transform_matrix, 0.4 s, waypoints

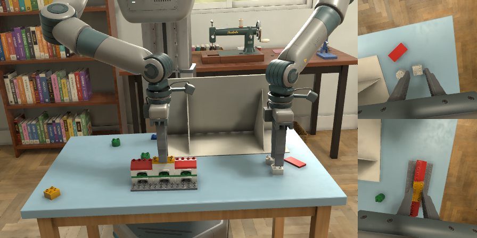R 564 113 89, 0 0 -100, 99 14 0, 25. L 478 441 50, 0 0 -100, 99 12 0, 46. Base. Camera 1476 335 557, -92 -17 -36, -17 98 -5
right matrix: -0.144 0.990 -0.003 0.564 0.990 0.144 0.000 0.113 0.000 -0.003 -1.000 0.089; gripper: 0.025
left matrix: -0.120 0.993 0.001 0.478 0.993 0.120 -0.002 0.441 -0.002 0.001 -1.000 0.050; gripper: 0.046
base: 0.000 0.000 0.000

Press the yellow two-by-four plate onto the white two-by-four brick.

right matrix: -0.144 0.990 -0.004 0.565 0.990 0.144 -0.002 0.113 -0.001 -0.004 -1.000 0.090; gripper: 0.035
left matrix: -0.127 0.992 0.000 0.478 0.992 0.127 -0.003 0.443 -0.002 0.000 -1.000 0.022
base: 0.000 0.000 -0.001
